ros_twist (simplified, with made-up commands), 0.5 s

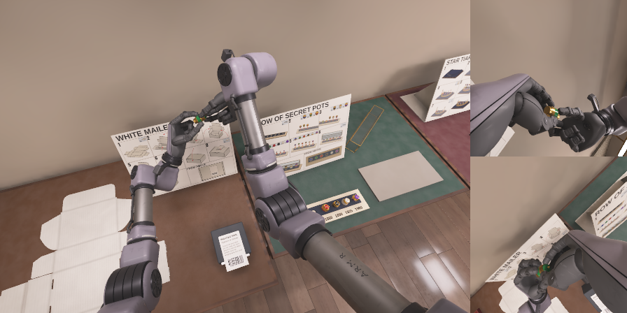R 658 -60 381, 3 88 -47, 36 -45 -82, 11, tips 15 34 124, 22 61 125, 5 60 125, -12 43 56, -28 40 51. L 658 -34 366, 1 -90 43, -94 -16 -31, 15, tips 15 -32 124, 22 -63 126, 5 -61 125, -12 -42 57, -28 -40 52. Base. Head -17 60. Camera 223 -20 877, 47 -15 -87, -30 -96 0

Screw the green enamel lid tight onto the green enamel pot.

right_twist: {linear: {x: 0.000, y: 0.000, z: 0.000}, angular: {x: 0.00, y: -0.05, z: 0.03}}
right_gripper: {position: 0.000}
right_thumb: {thumb_x: 0.000, thumb_y: 0.000, thumb_z: 0.000}
right_index: {index_x: 0.000, index_y: 0.000, index_z: 0.000}
right_middle: {middle_x: 0.000, middle_y: 0.000, middle_z: 0.000}
right_ring: {ring_x: 0.000, ring_y: 0.000, ring_z: 0.000}
right_little: {little_x: 0.000, little_y: 0.000, little_z: 0.000}
left_twist: {linear: {x: 0.000, y: -0.001, z: 0.000}, angular: {x: 0.00, y: 0.05, z: -0.03}}
left_gripper: {position: 0.018}
left_thumb: {thumb_x: 0.000, thumb_y: 0.009, thumb_z: 0.002}
left_index: {index_x: 0.000, index_y: -0.010, index_z: 0.002}
left_middle: {middle_x: 0.000, middle_y: -0.006, middle_z: 0.001}
left_ring: {ring_x: 0.000, ring_y: -0.001, ring_z: -0.004}
left_little: {little_x: 0.000, little_y: 0.000, little_z: -0.004}
cmd_vel: {linear: {x: 0.000, y: 0.000}, angular: {z: 0.000}}
head: {pan: 0.00, tilt: 0.00}
